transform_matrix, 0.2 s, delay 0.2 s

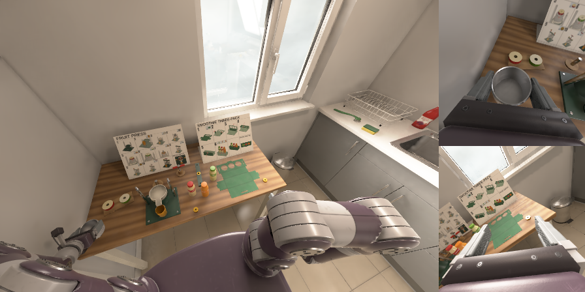R 209 -404 216, 92 -25 -29, -33 -90 -29, 94. L 420 466 122, 80 6 -59, 7 -100 0, 74. Base. Camera 17 -26 870, 67 -24 -71, -34 -94 0
right matrix: 0.188 -0.331 0.925 0.209 -0.366 -0.897 -0.247 -0.404 0.911 -0.292 -0.290 0.216; gripper: 0.094
left matrix: 0.592 0.069 0.803 0.420 0.040 -0.998 0.057 0.466 0.805 -0.002 -0.593 0.122; gripper: 0.074
base: 0.000 0.000 0.000

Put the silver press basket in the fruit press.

right matrix: 0.189 -0.331 0.925 0.209 -0.367 -0.897 -0.246 -0.404 0.911 -0.293 -0.291 0.216
left matrix: 0.587 0.005 0.809 0.444 0.004 -1.000 0.003 0.397 0.809 0.001 -0.587 0.203; gripper: 0.069
